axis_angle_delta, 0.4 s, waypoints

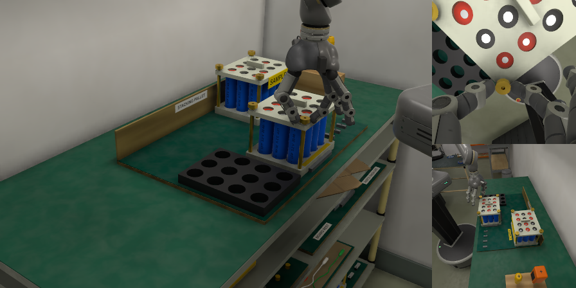R 404 144 172, 0 0 -100, -33 -94 0, 23, tips 0 -26 174, 30 96 176, 0 20 177, -30 94 176. Base. Camera -393 843 623, 77 -45 -45, -50 -87 2

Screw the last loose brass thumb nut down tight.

position: 0.5 0.2 1.4; rotation: 0.00 0.00 1.00 6.0; gripper: 2.0; thumb: 0.0 0.2 0.0; index: 0.0 0.0 0.0; middle: 0.0 -0.1 0.0; ring: 0.0 0.1 0.0
base: 0.0 0.0 0.0
